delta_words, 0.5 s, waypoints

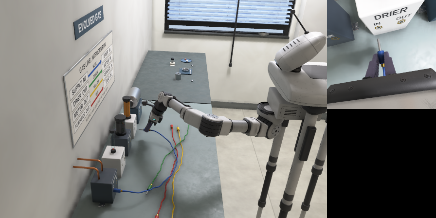R -73 898 1488, -44 90 4, 9 0 100, 14. Base. Camera 1812, 1 46 89, 100 -2 0

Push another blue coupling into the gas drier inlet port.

R left 22 down 1 away 9 close 14 B500500500
